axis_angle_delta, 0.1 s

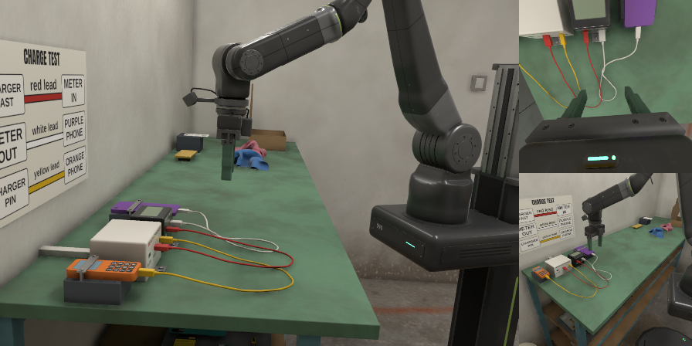R 597 -26 168, 1 0 -100, -32 -95 0, 70. Base. Camera 849 893 368, -32 -92 -21, -95 32 6

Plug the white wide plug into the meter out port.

position: -0.6 0.2 0.4; rotation: 0.20 0.97 -0.16 0.6
base: 0.0 0.0 0.0
